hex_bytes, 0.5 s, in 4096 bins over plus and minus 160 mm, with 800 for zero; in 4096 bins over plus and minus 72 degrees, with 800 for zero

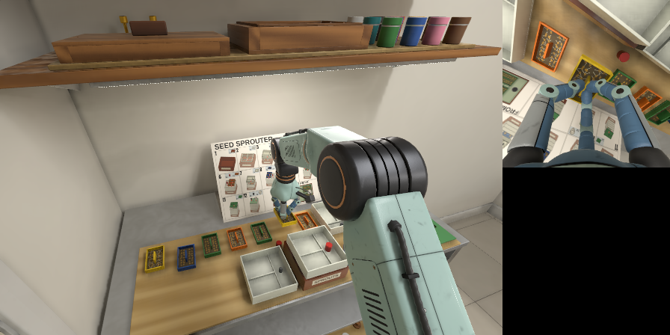R 114 567 564, 7 100 2, -95 7 -29, 2, tips 0 -11 146, 6 5 144, -6 5 145. Base. Head -16 34. Camera 662, 0 56 83, 100 0 0

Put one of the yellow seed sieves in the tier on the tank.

82D7F97A280080382BFFF80080080080E7F27FE7F37F27FE800800800800800
